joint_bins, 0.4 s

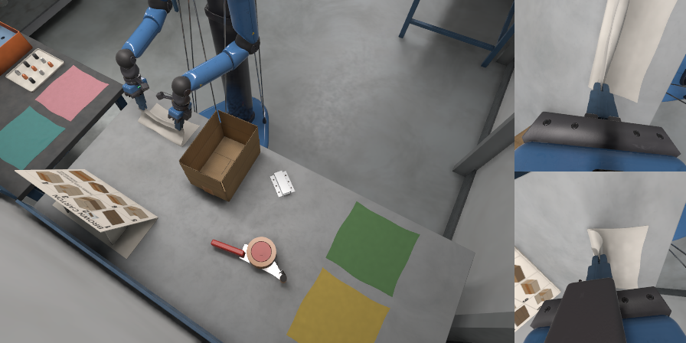R joints -13 -14 108 6 -77 103, 405 -119 87, 28 17 -95, -96 4 -27, 2. L joints -19 -12 107 4 -76 110, 409 89 88, 28 -17 -94, -96 -5 -28, 3. Torso joints 827. Base. Camera 864 823 1239, -34 -26 -90, -52 85 -5

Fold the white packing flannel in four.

118 108 127 121 163 136 0 117 109 127 118 160 141 12 128 128 128 128
